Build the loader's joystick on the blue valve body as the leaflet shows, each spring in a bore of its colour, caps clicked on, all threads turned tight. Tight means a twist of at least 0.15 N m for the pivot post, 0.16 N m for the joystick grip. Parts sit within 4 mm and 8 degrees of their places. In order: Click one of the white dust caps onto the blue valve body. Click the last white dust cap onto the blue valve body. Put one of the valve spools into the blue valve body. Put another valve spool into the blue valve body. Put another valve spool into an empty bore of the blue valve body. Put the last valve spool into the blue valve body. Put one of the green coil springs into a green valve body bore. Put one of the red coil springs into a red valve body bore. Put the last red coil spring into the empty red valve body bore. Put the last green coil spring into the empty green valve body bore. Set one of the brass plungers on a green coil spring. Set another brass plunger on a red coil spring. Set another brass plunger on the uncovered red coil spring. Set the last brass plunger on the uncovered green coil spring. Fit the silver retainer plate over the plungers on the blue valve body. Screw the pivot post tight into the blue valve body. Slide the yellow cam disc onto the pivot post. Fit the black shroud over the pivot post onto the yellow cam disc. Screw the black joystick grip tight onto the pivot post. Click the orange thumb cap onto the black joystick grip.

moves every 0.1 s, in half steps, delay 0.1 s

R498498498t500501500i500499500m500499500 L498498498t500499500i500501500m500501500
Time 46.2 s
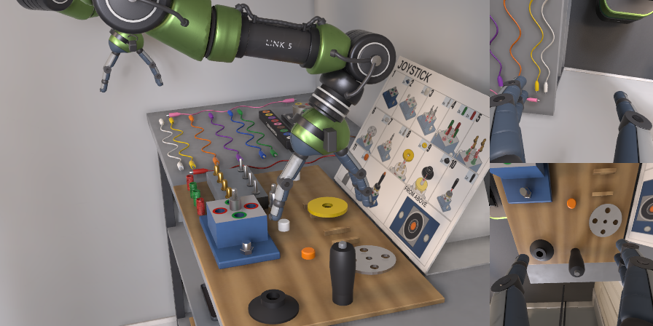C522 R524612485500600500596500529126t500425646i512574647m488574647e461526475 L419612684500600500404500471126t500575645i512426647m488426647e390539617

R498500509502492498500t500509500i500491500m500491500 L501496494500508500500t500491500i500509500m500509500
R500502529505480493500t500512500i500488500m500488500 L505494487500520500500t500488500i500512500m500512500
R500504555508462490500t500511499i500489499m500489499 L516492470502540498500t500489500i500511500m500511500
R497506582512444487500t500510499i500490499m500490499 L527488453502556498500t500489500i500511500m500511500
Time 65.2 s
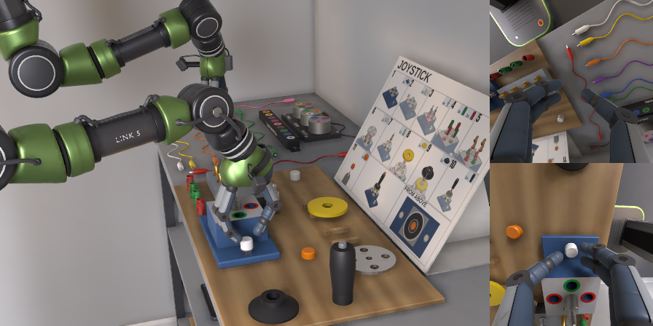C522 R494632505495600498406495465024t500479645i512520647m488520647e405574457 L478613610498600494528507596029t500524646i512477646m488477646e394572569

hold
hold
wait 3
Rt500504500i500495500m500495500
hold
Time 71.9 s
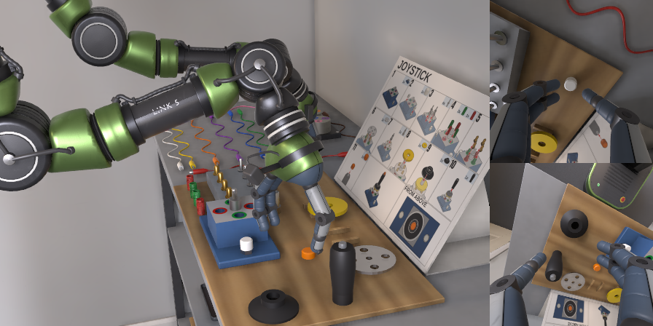C522 R512614467495600505431493572076t500453646i512546647m488546647e419572459 L522637590494600496582508556032t500524646i512476646m488476646e427558570

L496532499t500495500i500504500m500504500
L498524499t500495500i500504500m500504500
L498512499500500500500t500495500i500504500m500504500
Lt500495500i500504500m500504500
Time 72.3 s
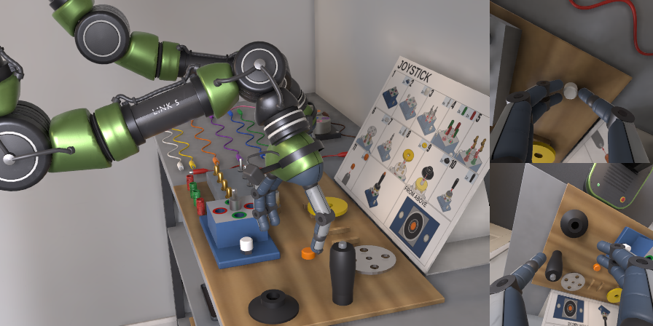C522 R512614467495600505431493572076t500453646i512546647m488546647e419572459 L521642590494600496582508557022t500519646i512480646m488480646e429557570

Lt500495500i500504500m500504500
Lt500495500i500504501m500504501
Lt500499499i500499500m500504500
Lt500496498i500502499m500501499
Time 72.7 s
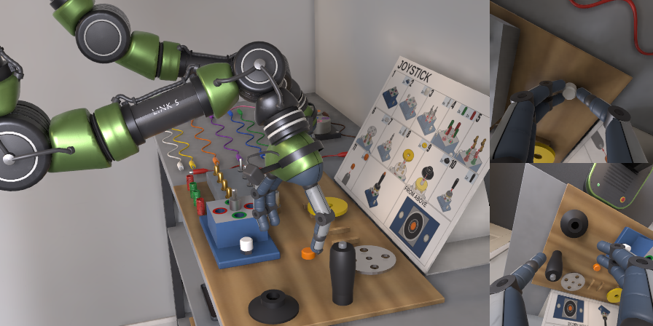C522 R512614467495600505431493572076t500453646i512546647m488546647e419572459 L521642590494600496582508557015t500515646i512483647m488483647e429557570

Lt500491497i500506498m500504498
L496498501t500487495i500509497m500507497
L496492501t500489496
L496482499i500509497m500508497
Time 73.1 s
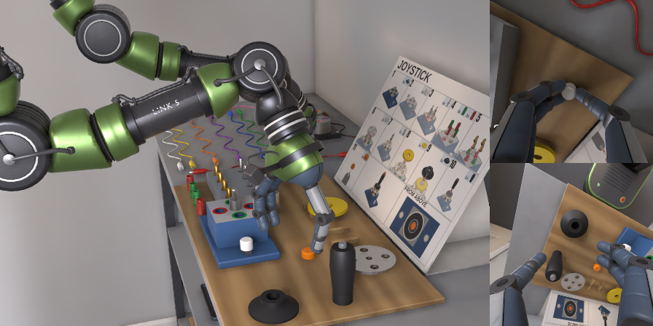C522 R512614467495600505431493572076t500453646i512546647m488546647e419572459 L521643590493600496582508557012t500513645i512483646m488484646e429557570

L495464495500504500500
L490448486500506500500
L476438467500512500500
L460436447500518500500
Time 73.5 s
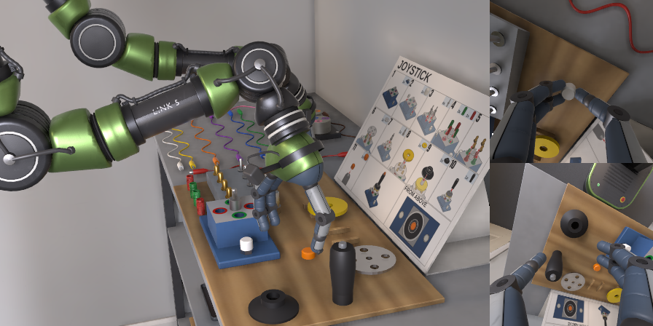C522 R512614467495600505431493572076t500453646i512546647m488546647e419572459 L520637589493600496583508555012t500513645i512483646m488484646e426559570

L444440424500522500500
L431450409500526500500t500489495i500511496m500509497
L424462399500526500500
L421474395498528501500
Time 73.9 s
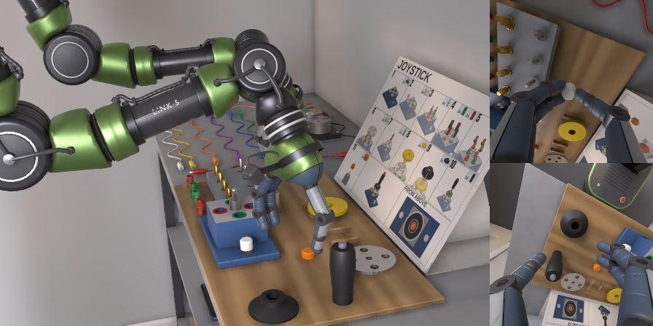C522 R512614467495600505431493572076t500453646i512546647m488546647e419572459 L511627576493600497590507544012t500513645i512483646m488484646e415565566

L421484393499528502500
L421490393499528502500
L421496395501526502500
L424502399500526500500
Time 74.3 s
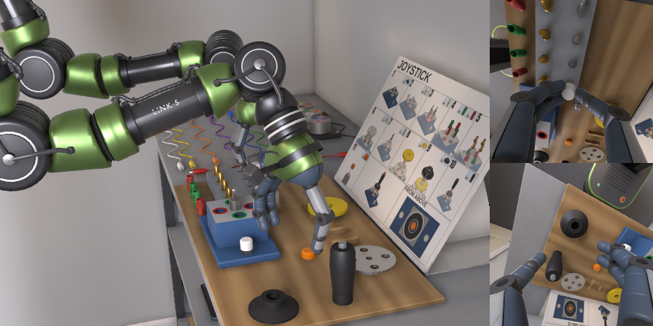C522 R512614467495600505431493572076t500453646i512546647m488546647e419572459 L498625559492600498595508529012t500513645i512483646m488484646e401570561

L432506411498524501500
L444510426498522501500
L461510451498516501500
L475512470498512501500
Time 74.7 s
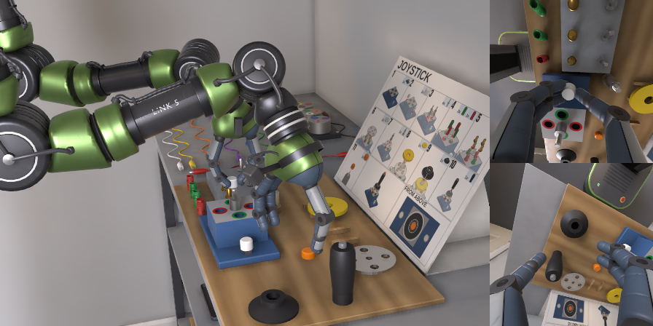C522 R512614467495600505431493572076t500453646i512546647m488546647e419572459 L488626544492600499598508516012t500513645i512483646m488484646e391573560

L487508485
hold
L495502497500502500500
hold
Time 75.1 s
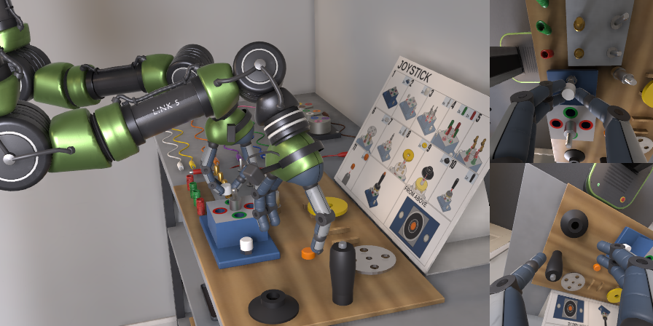C522 R512614467495600505431493572076t500453646i512546647m488546647e419572459 L486627541492600499599508512012t500513645i512483646m488484646e388573560

hold
Lt500490497i500512496
hold
hold
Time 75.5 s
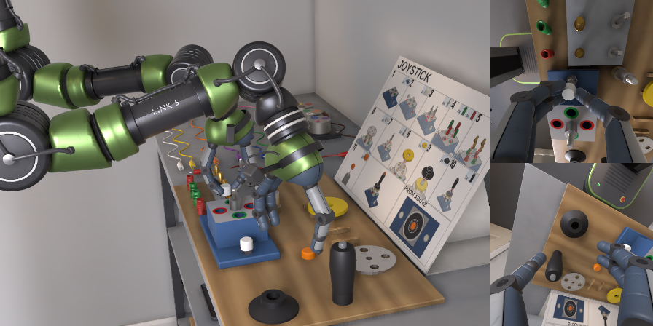C522 R512614467495600505431493572076t500453646i512546647m488546647e419572459 L485627541492600499599508511012t500513645i512484646m488485646e388573560

hold
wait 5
L498502501501500496500
L499506498501500489500
L498510499500500485500
